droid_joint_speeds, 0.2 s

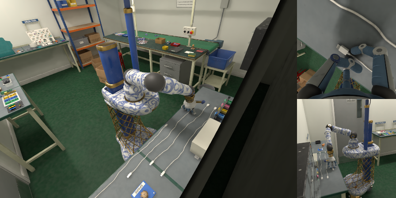R joints 24 67 62 119 102 -35 -4, 411 256 5, -1 35 -94, -1 -94 -35, 31, tips 0 29 102, 18 10 133, -18 11 133. Torso joints 524. Base. Camera 724 -497 759, -56 54 -63, 73 68 -7

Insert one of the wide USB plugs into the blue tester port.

[0.00, 0.00, 0.00, 0.00, 0.00, 0.00, 0.00, 0.89, 0.000, 0.000, 0.000, -0.051, -0.031, 0.009, 0.051, -0.031, 0.009, 0.001, 0.000, 0.000, 0.00]
